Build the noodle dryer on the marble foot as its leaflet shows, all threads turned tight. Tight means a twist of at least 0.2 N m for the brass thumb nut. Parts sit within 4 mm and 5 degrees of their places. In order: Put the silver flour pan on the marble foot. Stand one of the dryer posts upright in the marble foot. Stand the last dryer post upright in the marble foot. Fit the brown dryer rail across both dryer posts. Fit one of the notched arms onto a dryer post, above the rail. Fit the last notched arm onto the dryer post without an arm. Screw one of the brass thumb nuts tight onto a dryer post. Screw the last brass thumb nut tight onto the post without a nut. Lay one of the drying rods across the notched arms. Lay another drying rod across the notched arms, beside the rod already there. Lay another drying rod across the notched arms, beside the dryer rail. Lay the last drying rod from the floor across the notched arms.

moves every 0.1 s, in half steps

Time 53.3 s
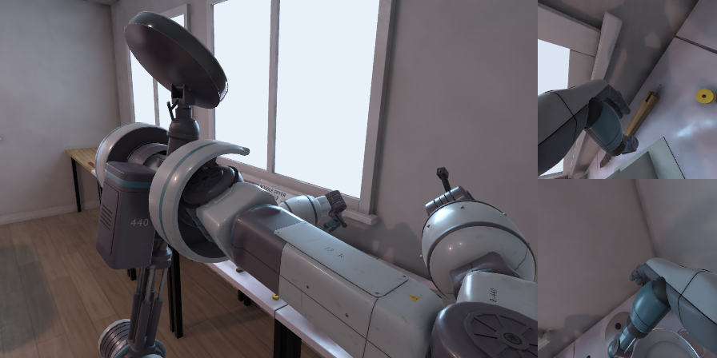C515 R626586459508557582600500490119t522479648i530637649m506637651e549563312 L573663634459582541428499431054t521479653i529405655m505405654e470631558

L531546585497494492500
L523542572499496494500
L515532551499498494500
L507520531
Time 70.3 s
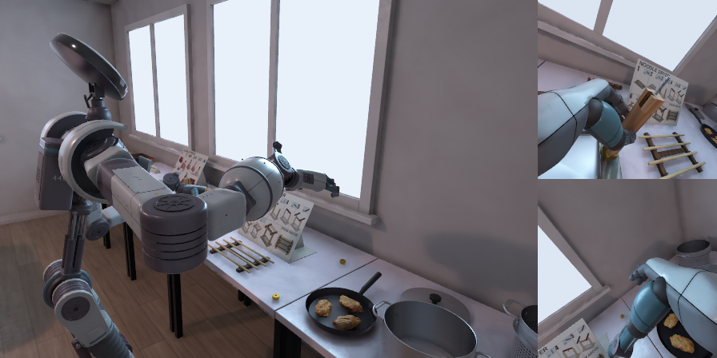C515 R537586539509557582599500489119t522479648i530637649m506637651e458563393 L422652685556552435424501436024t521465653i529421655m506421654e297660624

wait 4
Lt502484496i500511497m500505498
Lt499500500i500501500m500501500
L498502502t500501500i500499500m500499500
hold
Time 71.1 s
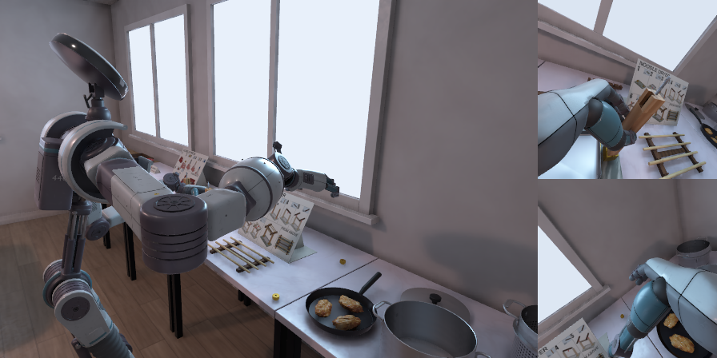C515 R537586539509557582599500489119t522479648i530637649m506637651e458564393 L422652685556552435424501436027t522468653i529420655m506420655e297660624

Lt500500499i500499500m500499500
L498498502i500499500m500499500
L491492511t500504500i500495500m500495500
L482482520t500508500i500489499m500490499
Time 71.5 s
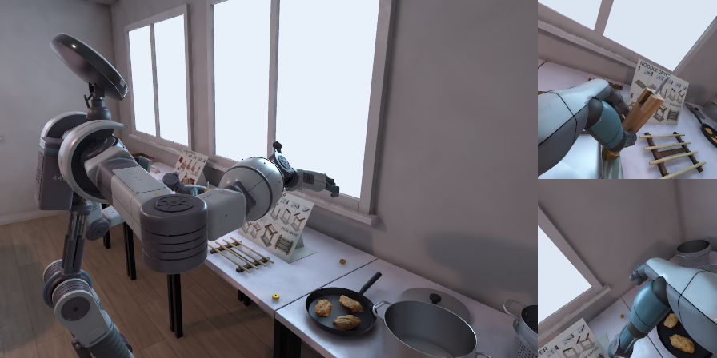C515 R537586539509557582599500489119t522479648i530637649m506637651e458564393 L421652686556552435424501436030t522469653i529418655m506418655e296660625

L473474531t500511500i500488499m500489499
L469472535t500511500i500489499m500489500
L473476533t500506500i500494500
L482484522
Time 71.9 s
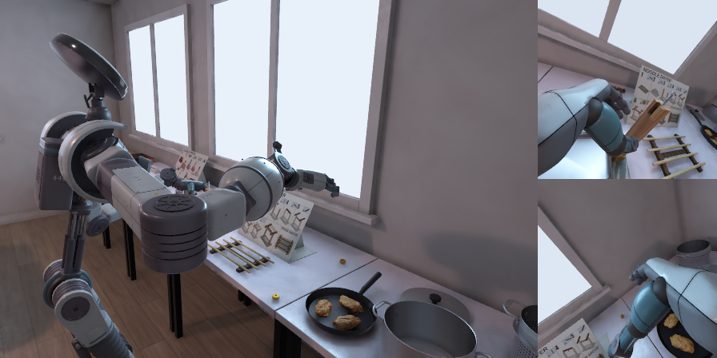C515 R537586539509557582599500489119t522479648i530637649m506637651e458564393 L415647692556552435424501436055t522480653i529405654m506405654e294657629

L491492511
hold
hold
hold
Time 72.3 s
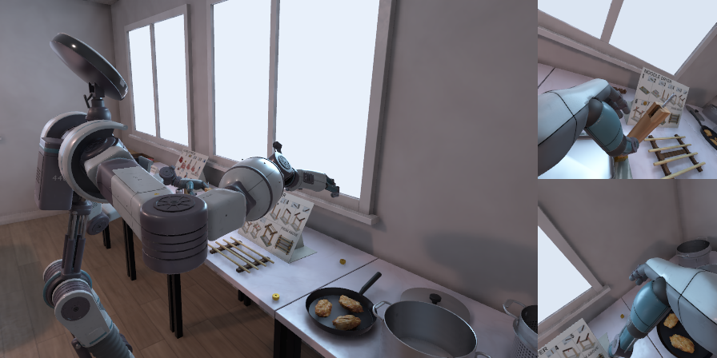C515 R537586539509557582599500489119t522479648i530637649m506637651e458564393 L414646693556552435424501436057t522481653i529404654m506404654e294656630

hold
hold
hold
hold
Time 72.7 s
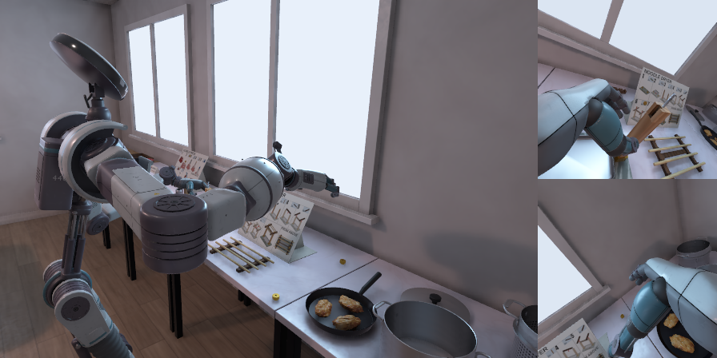C515 R537586539509557582599500489119t522479648i530637649m506637651e458564393 L414646693556552435424501436057t522481653i529404654m506404654e294656630

hold
Lt500502501i500496501m500504498
Lt499512502i497485502m500520487
Lt500520502i495478501m501538465
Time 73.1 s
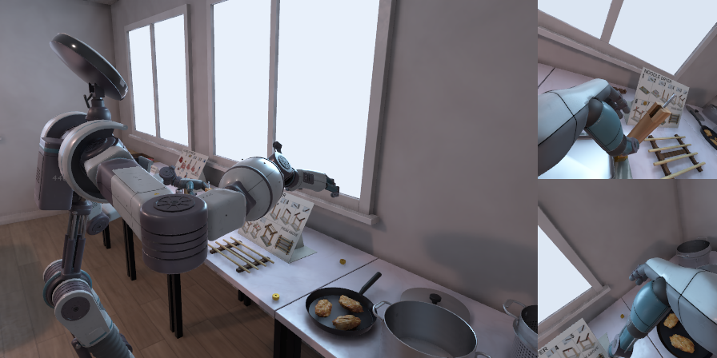C515 R537586539509557582599500489119t522479648i530637649m506637651e458564393 L414646693556552435424501436059t521484654i529399656m506410651e294656630

Lt500528498i493473497m502536453
Lt501522497i495481496m502521455
Li497489497m501506476
Lm501503490
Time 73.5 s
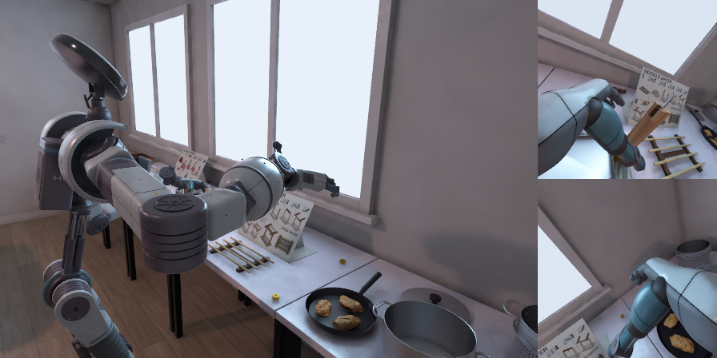C515 R537586539509557582599500489119t522479648i530637649m506637651e458564393 L414646693556552435424501436083t522512652i522372653m508446598e294656630

Lm500500495
hold
hold
hold
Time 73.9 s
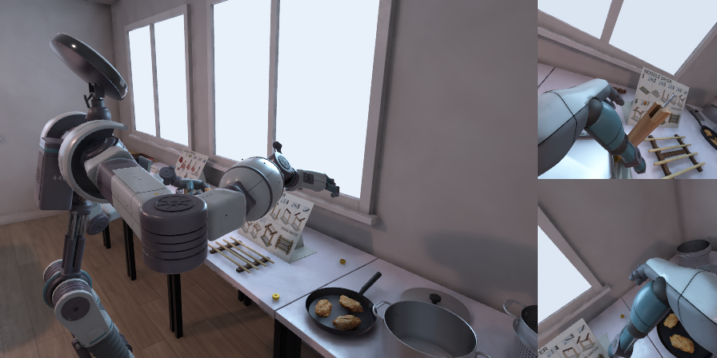C515 R537586539509557582599500489119t522479648i530637649m506637651e458564393 L414646693556552435424501436085t522514652i522371653m508446593e294656630

hold
Le517510490
Le540522480
Le555528472
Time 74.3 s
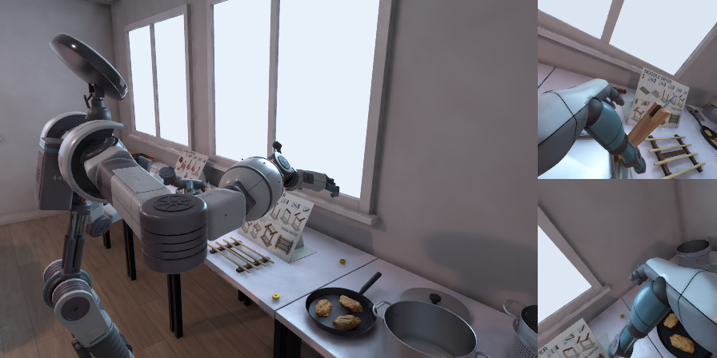C515 R537586539509557582599500489119t522479648i530637649m506637651e458564393 L414646693556552435424501435085t522514652i522371653m508446593e297658628

Le561526472
Le564522473
L500500500e564520473
Le547512483
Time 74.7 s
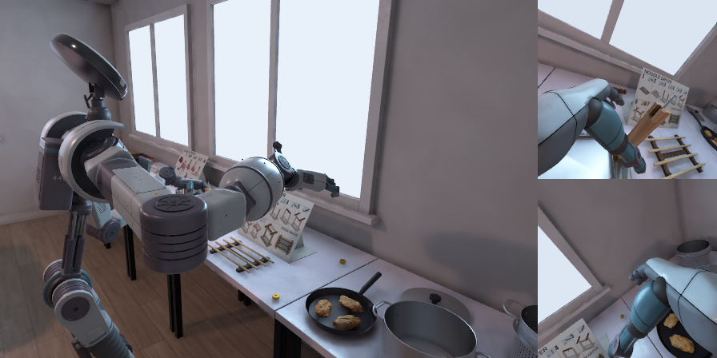C515 R537586539509557582599500489119t522479648i530637649m506637651e458564393 L414646693556551435424501435085t522514652i522371653m508446593e310663622

hold
hold
hold
hold
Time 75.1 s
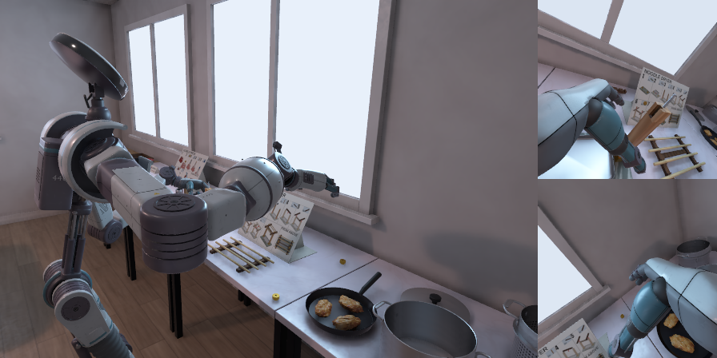C515 R537586539509557582599500489119t522479648i530637649m506637651e458563393 L414646694556552435424501436085t522514652i522371653m508446593e312663621

hold
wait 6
L502496502504498500500t500494501i500508502
L502490504508498499500t500491501i500512502
L505478506516496496500t499489501i499514501
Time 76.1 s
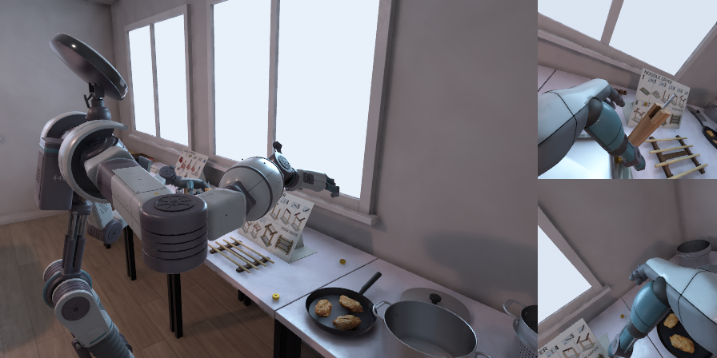C515 R537586539509557582599500489119t522479648i530637649m506637651e458563393 L415645694556553437424503435077t522509653i522378654m508446593e312663621

L509470511522494496500t499489500i499512500
L516464516530492495500t500489500i500510500
L521462524534490495500t500489500i500510500
L525466532534488499500t500490500i500511494
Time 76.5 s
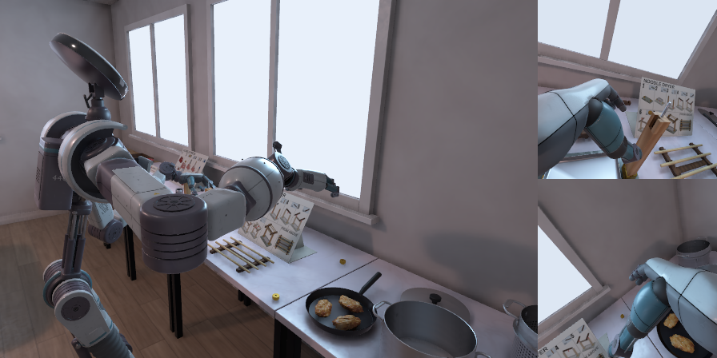C515 R537586539509557582599500489119t522479648i530637649m506637651e458563393 L418638698561562451428518433056t521495653i521392655m508446593e313663622

L530474539534486500500t500490495i501511488e521498508
L535482547535484504500t502489488i503510484e525496511
L540492552533482509500t502490484i503509486e528494513
L542500558531480513500t502493487i502503492
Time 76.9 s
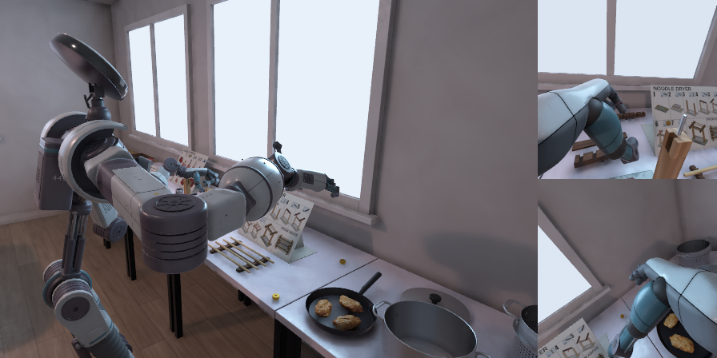C515 R537586539509557582599500489119t522479648i530637649m506637651e458563393 L425635708563573474434532432034t523481643i524407638m508446593e318662625

L543512562528480517500t501495491i501503497
L543522562526480519500i500500499
L543528564524480522500t500495497i500504499m500500498
L543538564523482526500t500501500i500501500m500500499
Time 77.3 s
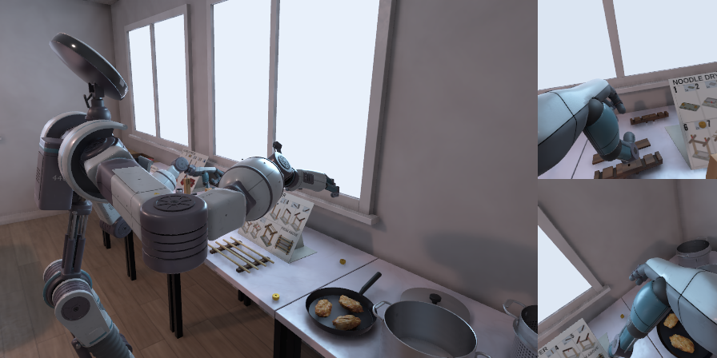C515 R537586539509557582599500489119t522479648i530637649m506637651e458563393 L433639722555584496439537430027t524476634i525410635m508446593e324659630

L543548564519482528500t500498499
L541562562515486531500t500498499i500503499m500500499e551482525
L538574560509488531500t500500499i500499500m500500501
L534584557503492532500t500499500i500501500
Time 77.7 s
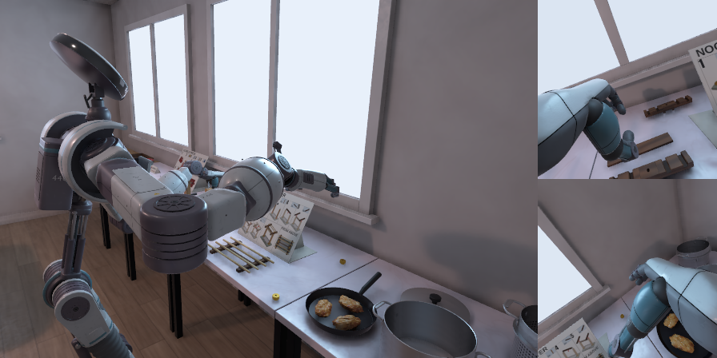C515 R537586539509557582599500489119t522479648i530637649m506637651e458564393 L441651735536593509438531428024t524473633i525412634m508446592e333655636

L530590553499496530500i500498501
L523598544493500531500
L517600532489500531500
L512592523489500531500
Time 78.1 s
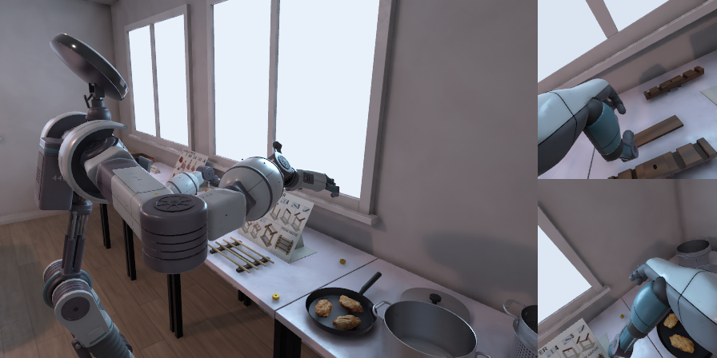C515 R537586539509557582599500489119t522479648i530637649m506637651e458564393 L445670744515599505434514426024t524473633i525410635m508446593e342648643

L510580515491500527500
L505556508494500519500
L502536504497500510500
L500516502498500504500
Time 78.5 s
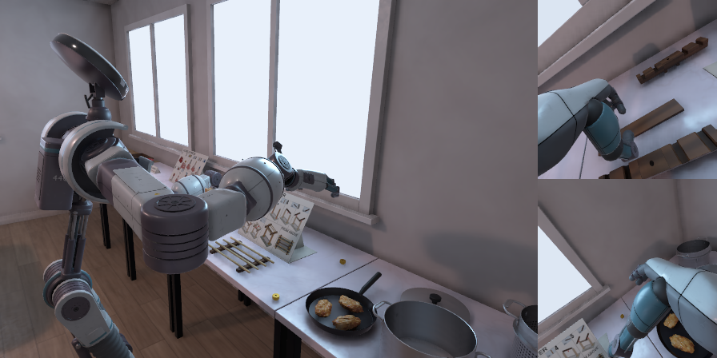C515 R537586539509557582599500489119t522479648i530637649m506637651e458564393 L446682746501600500433501426024t524473633i525410635m508446593e348644647

L500506500
hold
hold
hold
L500510500500500502500
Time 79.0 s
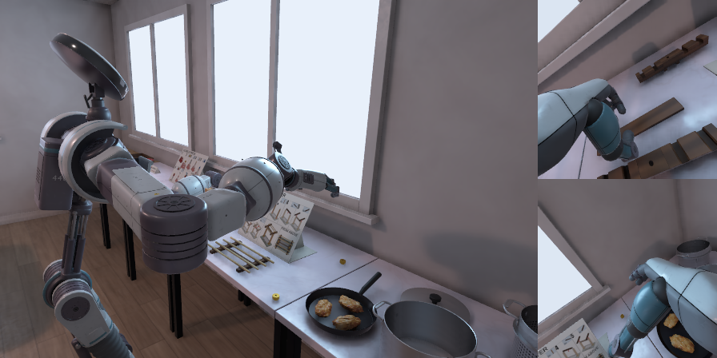C515 R537586539509557582599500489119t522479648i530637649m506637651e458564393 L446683746500600500433500426024t524473633i525410635m508446593e349644647

L500520498
L500534498
L500540500
L500540500
